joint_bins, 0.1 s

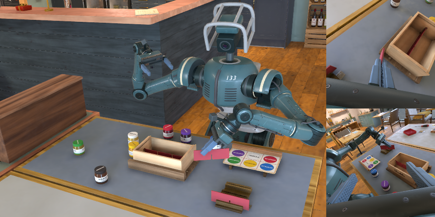R joints 32 59 30 131 -53 85 1, 289 -225 330, 35 88 -33, 92 -39 -7, 110. L joints 64 54 -49 108 -97 70 -3, 527 175 133, 45 -52 -73, -76 -65 -1, 2. Torso joints 266. Base. Camera 1530 836 840, -70 -59 -40, -63 78 -5

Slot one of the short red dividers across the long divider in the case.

128 128 128 128 128 128 128 255 134 110 118 133 97 140 171 0 128 128 128 128
